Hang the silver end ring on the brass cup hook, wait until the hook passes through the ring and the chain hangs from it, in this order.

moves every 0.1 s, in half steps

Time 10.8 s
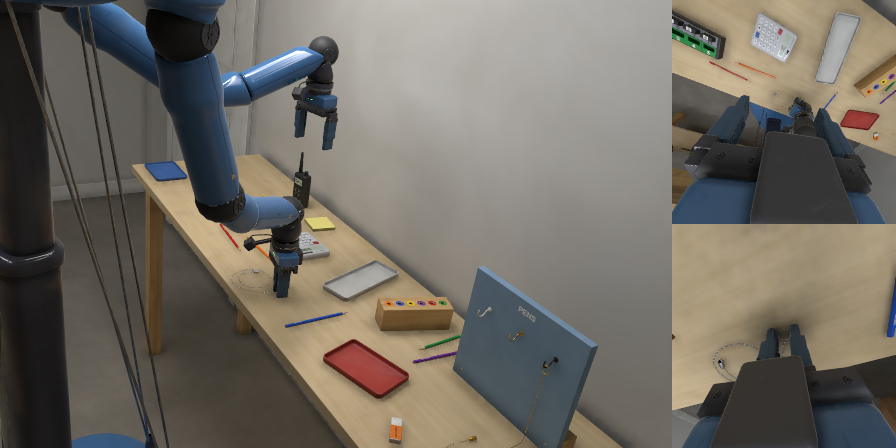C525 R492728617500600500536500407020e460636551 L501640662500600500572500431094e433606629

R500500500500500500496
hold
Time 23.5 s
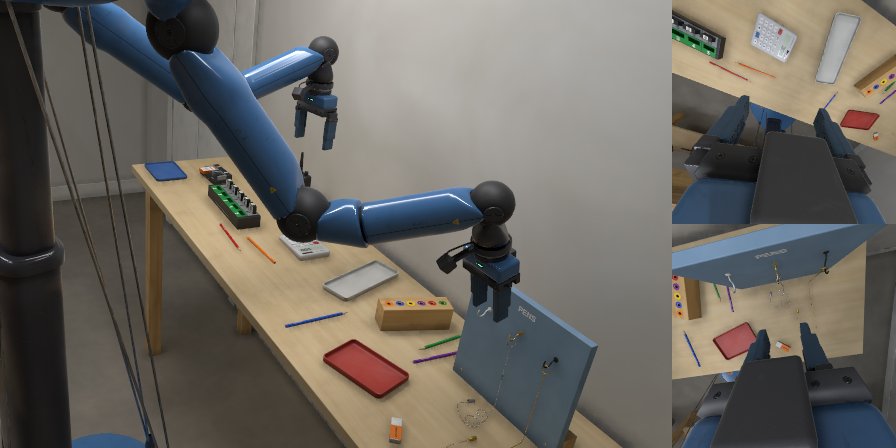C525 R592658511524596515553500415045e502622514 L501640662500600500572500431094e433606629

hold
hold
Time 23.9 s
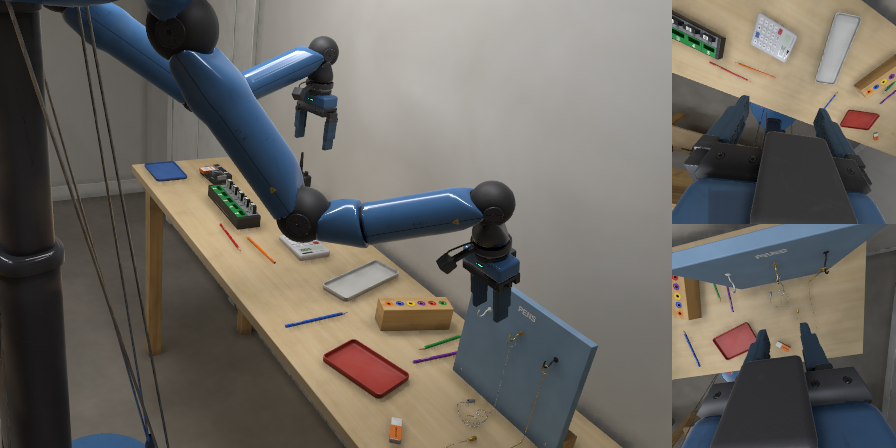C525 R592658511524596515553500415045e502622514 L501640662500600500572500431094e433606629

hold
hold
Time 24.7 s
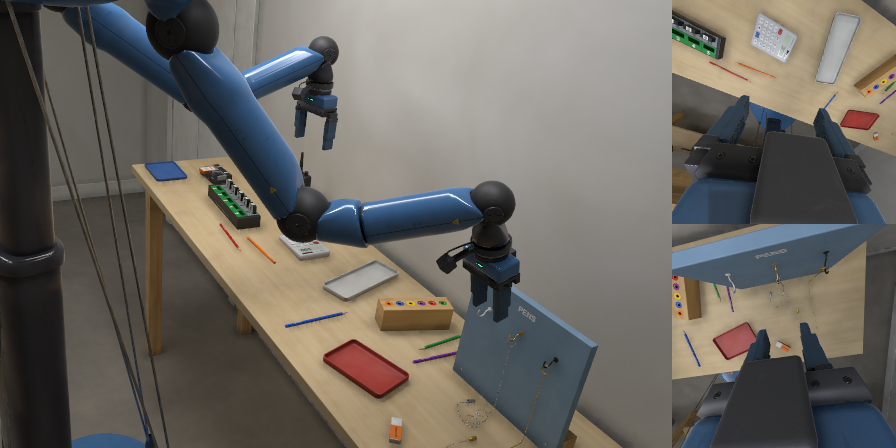C525 R592658511524596515553500415045e502622514 L501640662500600500572500431094e433606629

hold
hold
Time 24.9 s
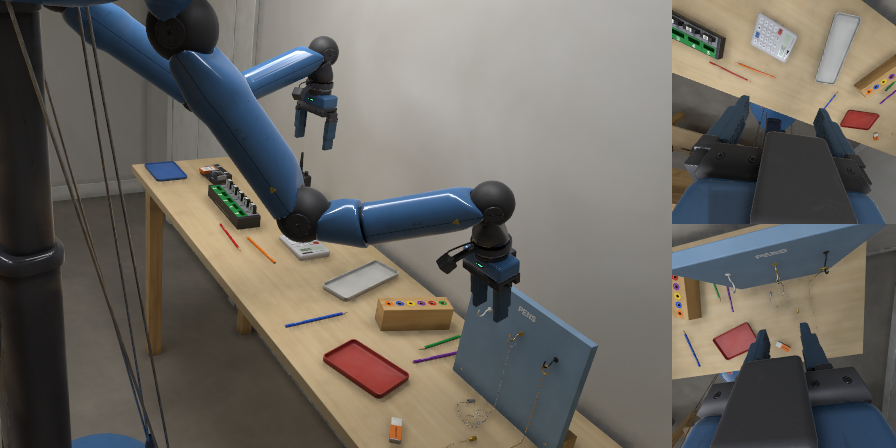C525 R592658511524596515553500415045e502622514 L501640662500600500572500431094e433606629

done
